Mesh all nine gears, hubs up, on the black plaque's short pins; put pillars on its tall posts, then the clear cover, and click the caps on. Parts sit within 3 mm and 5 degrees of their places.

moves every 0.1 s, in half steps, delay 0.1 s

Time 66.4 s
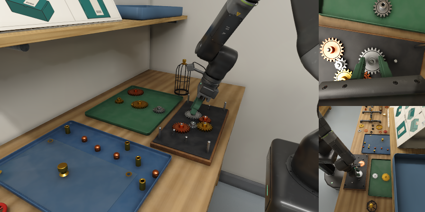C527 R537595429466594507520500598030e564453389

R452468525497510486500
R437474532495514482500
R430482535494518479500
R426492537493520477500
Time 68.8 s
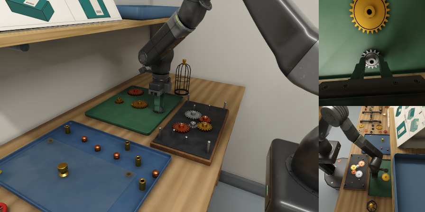C527 R504603447500600500546500589029e535474394

hold
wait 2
R499494498
R499472498
R506446498
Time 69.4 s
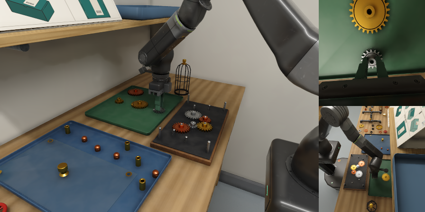C527 R504603447500600500546500589018e535474394

R532430494
R561426492500504500500
R588440490500508500500
R603462489500508500500
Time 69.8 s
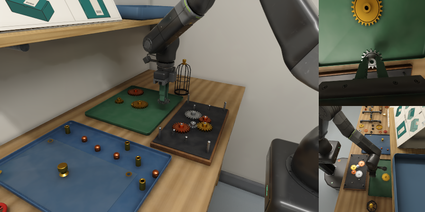C527 R511590446500600500547500588018e543464390

R607482489500508500500
R603496489500506500500
R584506490499506498500
R559510493
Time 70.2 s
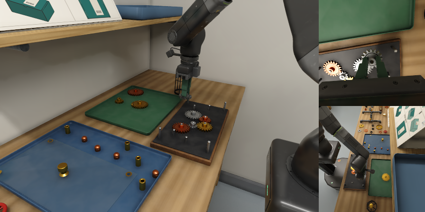C527 R533585444499600500552500586018e556455388

R530506495
hold
R501498497
hold
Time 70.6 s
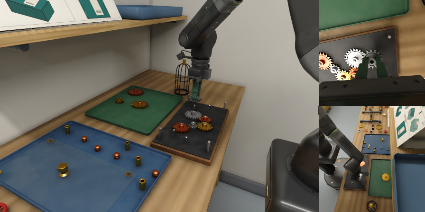C527 R541587443500600500553500585018e559455389

R501500497
R501516497500502500500
R501532497
R501534497
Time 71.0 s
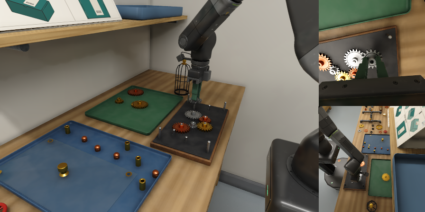C527 R541589443500600500554500584018e558456390

R501530497
R501524497
R501520497
R501516497
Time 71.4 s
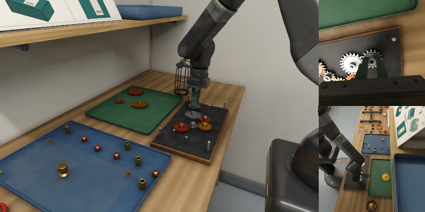C527 R541596443500600500554500584018e556460394

R501514497
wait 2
R500500500500500500512
hold
R501500497
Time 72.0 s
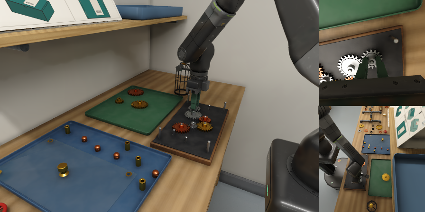C527 R541599443500600500554500584018e555461396

hold
hold
hold
R501494497
R501476497
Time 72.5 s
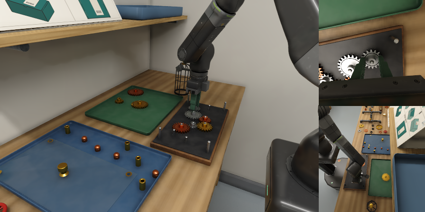C527 R541599443500600500554500584030e555462396

R496454501503502501500
R480444514504504505500
R456446530505508507500
R436458546505512509500
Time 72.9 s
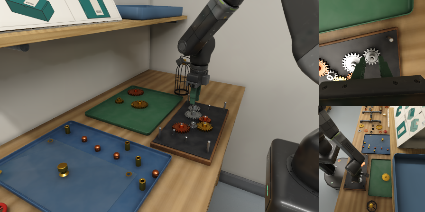C527 R538589445498600502556500583030e557457391

R424472554509514512500
R419488558509516514500
R416502560511516513500
R414512560511516513500
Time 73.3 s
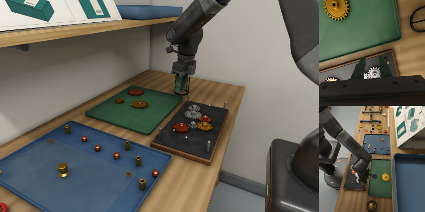C527 R523585456491599507563500577030e554460392

R415518562512516515500
R415520564514516514500
R415522562513516512500
R415520562513516512500
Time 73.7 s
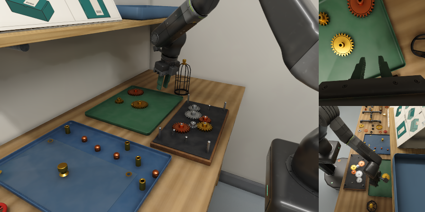C527 R505589470484597517572500569030e545470398

R417518563515516511500
R418514561515516511500
R424512554512514510500
R442508543511510507500
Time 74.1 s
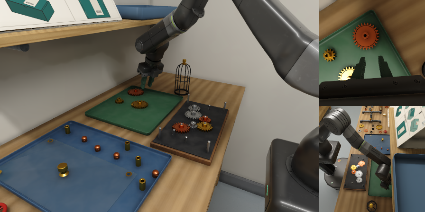C527 R486593484479593528580500560030e536483403

R458506531508508505500
R478502515506504504500
R495498504
hold
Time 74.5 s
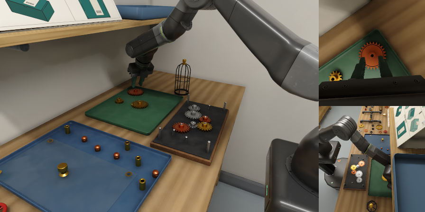C527 R476595492477591535584500555030e531491405

hold
R498516505
R494532513
R492532514
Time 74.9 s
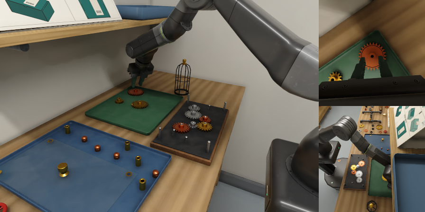C527 R476596492477591535584500555030e530492405

R495522508
R497512503
R500506500
hold
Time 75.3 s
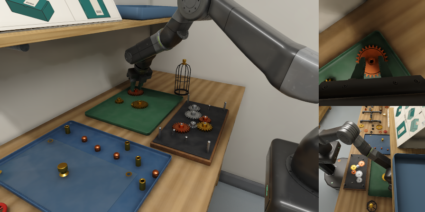C527 R475602495477591535584500555030e529498407

R499498498500500500470
hold
hold
hold
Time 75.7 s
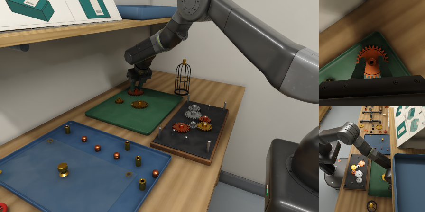C527 R474602495477591535584500555030e529499408

hold
hold
R501494497
R501480497
R503464497
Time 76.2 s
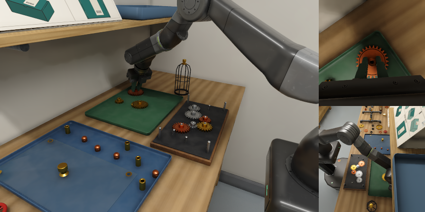C527 R474601495477591535584500555019e529498407

R512458491501498502500
R522460485500496500500
R539464474500490500500
R556468462500484500500
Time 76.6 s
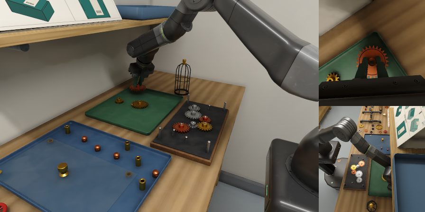C527 R478594493476591534582500557019e531492406

R576470452500482500500
R586472446500480500500
R589474443500478500500
R589476443500476500500
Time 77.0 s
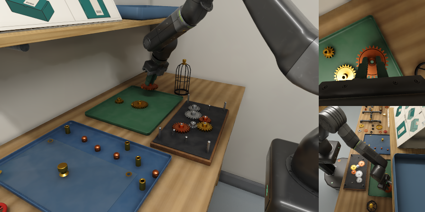C527 R497588481470591530572501570019e544473401

R589476443500476500500
R591478442499476498500
R591478442499476498500
R589482443500478500500
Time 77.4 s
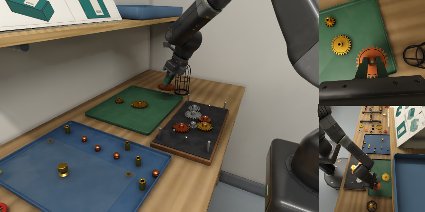C527 R516584469465591524558500582019e557460396

R589486443500478500500
R589492443500476500500
R591496442500476500500
R591500442500478500500
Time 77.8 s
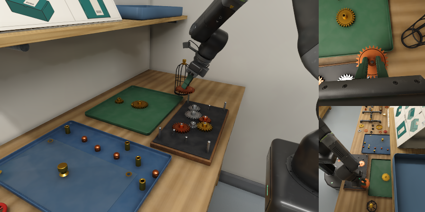C527 R533582458462590519545500589019e566454393

R586504444500478500500
R581508448499478498500
R565512458499484498500
R546512470500488500500
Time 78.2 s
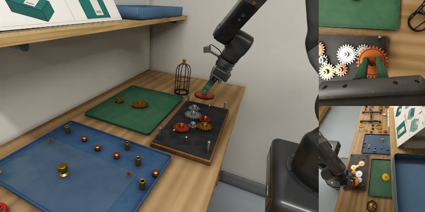C527 R552584447460591513530500595019e577450391

R523506483
hold
R499498498
hold
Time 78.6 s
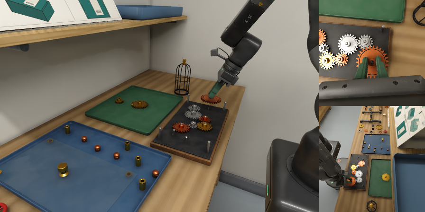C527 R556585444459591511526500596019e580450392

R499500498
R501516497
R499532498
R499536498
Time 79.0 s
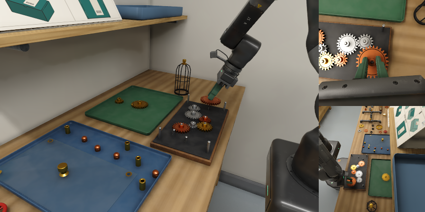C527 R556590444459591511527500596019e580452395

R499528498
R501522497500498500500
R501520497
R501518497
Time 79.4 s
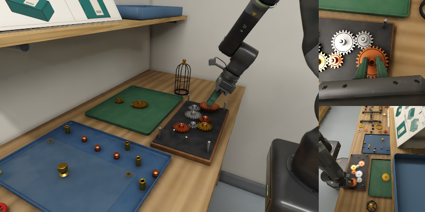C527 R556595444459591511526500597019e579455399

R501512497
R501506497
hold
hold
R501500497499500498511
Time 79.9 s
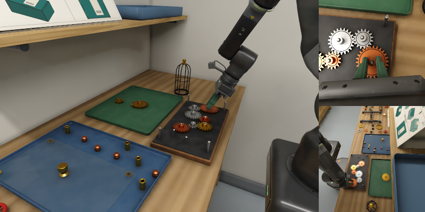C527 R556598444459591511526500597019e578457402

hold
R499500498500500500500
hold
hold
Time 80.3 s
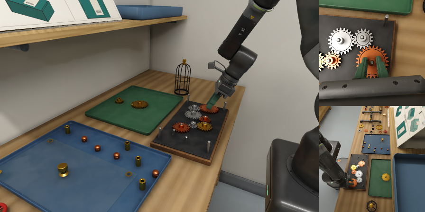C527 R556598444459591511526500597029e578457402

hold
R501488497
R501472497
R496462500500502500500
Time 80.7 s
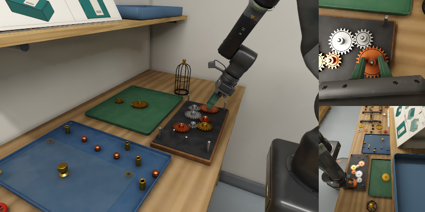C527 R556596444459591510526500597030e578457401

R484460502500504500500
R463464505500508500500
R442470509500512500500
R422476515500516500500
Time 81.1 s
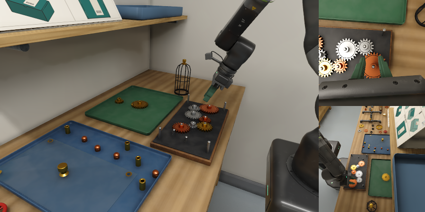C527 R548588445460591513531501595030e575452393

R406482518500520500500
R396490520500522500500
R393498521503524501500
R394504521503524501500
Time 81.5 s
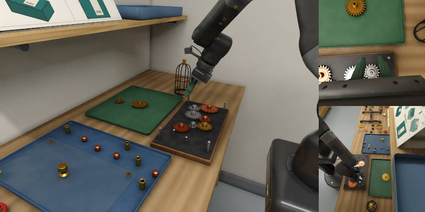C527 R529586450463591518544501590030e566453390

R396508518501524502500
R396510518501524502500
R396512520500524500500
R396514520500524500500
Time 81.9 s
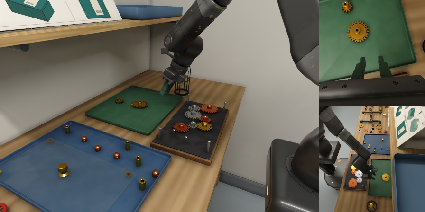C527 R503588455467591525561500579030e548461389

R396514520501524502500
R396514520501524502500
R396514520501524502500
R400512519501524502500
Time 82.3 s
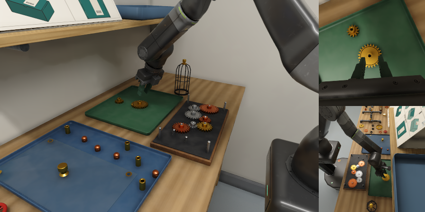C527 R483591459471591530573500569030e537469389

R405510519501522502500
R418508516501518502500
R438508511500514500500
R464504507502510499500
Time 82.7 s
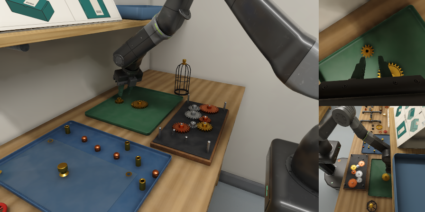C527 R463594463476591534582500557030e525481389

R485500501
R497498499501500502500
R502498499
hold
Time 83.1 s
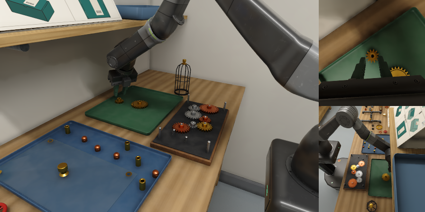C527 R460595464477591535584500555030e522484389

R501508502
R495524508
R492532512
R491526510
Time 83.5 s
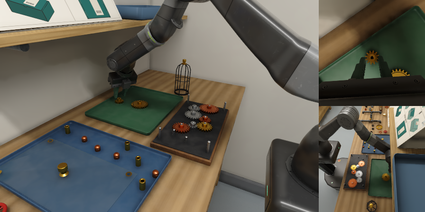C527 R459598465477591535584500555030e521487390

R496518506
R499508503
R500504500
hold
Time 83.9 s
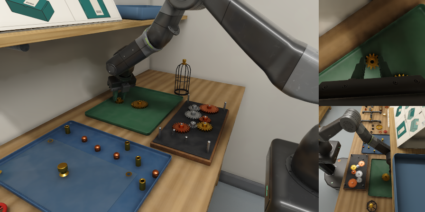C527 R458602467477591535584500555030e519491392

hold
R501496497500500500470
hold
R502498499
hold
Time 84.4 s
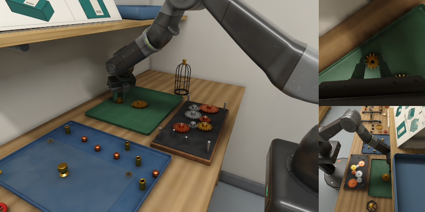C527 R458602466477591535584500555018e519491392

hold
hold
R501496497
R501482497
R501466497
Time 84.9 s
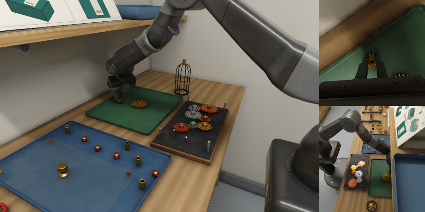C527 R458602466477591535584500555018e519491392

R507462491500504500500
R516466481500510500500
R530470465500516500500
R542474452500522500500
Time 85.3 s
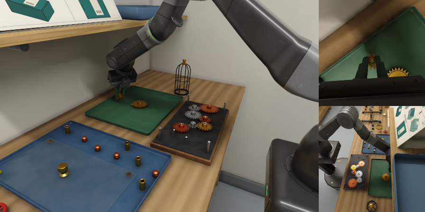C527 R460594464479591536586500550018e521486389

R553476437500530500500
R560478428500536500500
R565480422500536500500
R566482421500536500500
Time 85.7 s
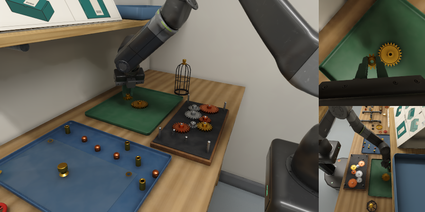C527 R474589448489591541597500526018e527471379

R565482424500538500500
R565484424500538500500
R565484422499538498500
R565486422499538498500
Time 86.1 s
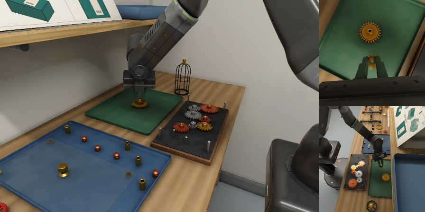C527 R488586431501590543600500498018e532462369

R566488421498538501500
R566492421498536501500
R565496422500536500500
R565500422500538500500
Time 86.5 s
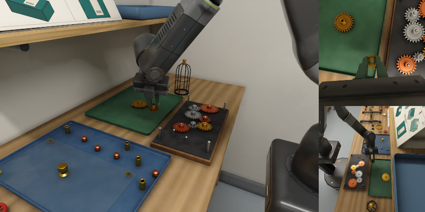C527 R502584414512591541596500471018e536455360

R562502425500536500500
R559504429497534499500
R547504444497526499500
R534506459500518500500
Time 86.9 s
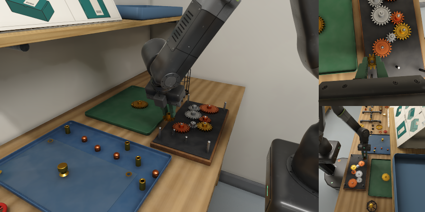C527 R513585400521591537587500450018e538452354

R517504478500512500500
hold
hold
hold
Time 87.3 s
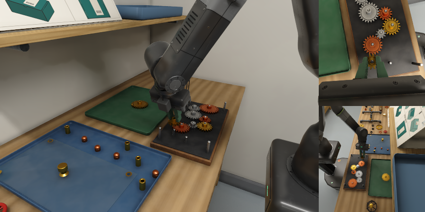C527 R516586397524591535583500445018e538452352

R504516500
R504532500
R503536501
R502530499
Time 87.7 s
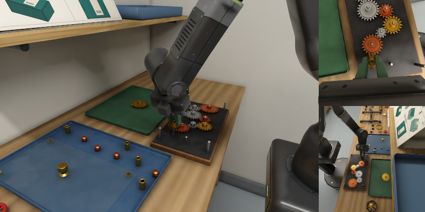C527 R516590397524591535583500445018e535454353

R502526499
R502522499
R502518499
R502512499
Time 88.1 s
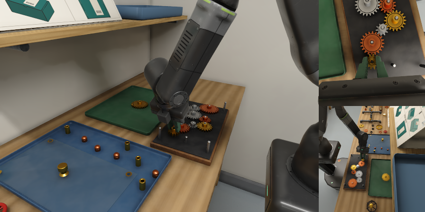C527 R516596397524591535583500445018e530458355

R502506499
hold
hold
R500500500500500500512
hold
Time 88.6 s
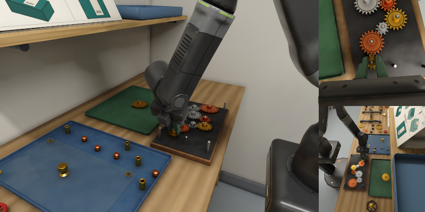C527 R516597397524591535583500445018e529459356

hold
hold
hold
hold
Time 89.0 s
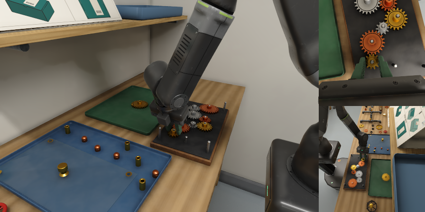C527 R516597397524591535583500445030e529459356

R502496499
R502478499
R501462504
R490458523498498501500
R475464548497496503500
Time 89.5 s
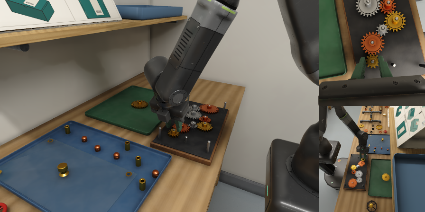C527 R516593397523591535583500445030e532457355

R462472570495496504500
R454480582493496505500
R450488589493496505500
R450494594493496505500
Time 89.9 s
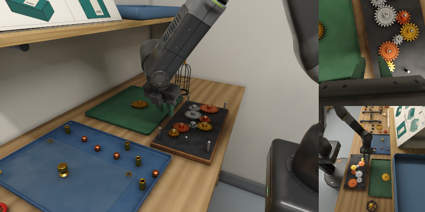C527 R507587413519593531585500448030e534457364

R450502594493494505500
R450510594493494505500
R447518593495494504500
R447522593495494504500
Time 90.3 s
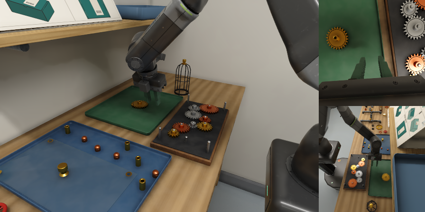C527 R497588432516595527587500450030e531463373

R450522589493496505500
R455520583493496505500
R465516565495496504500
R474510544
